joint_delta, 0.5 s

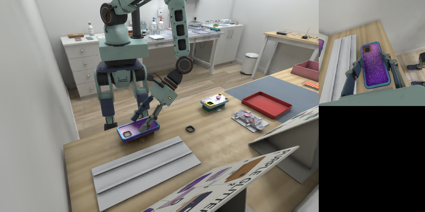R joints -38 61 -19 95 141 -46 137, 543 12 71, 16 -69 -70, -98 -22 0, 66. Torso joints 432. Camera 1052 -67 498, -79 25 -57, 30 95 1

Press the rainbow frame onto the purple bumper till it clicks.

R506520505487502508502499 T499
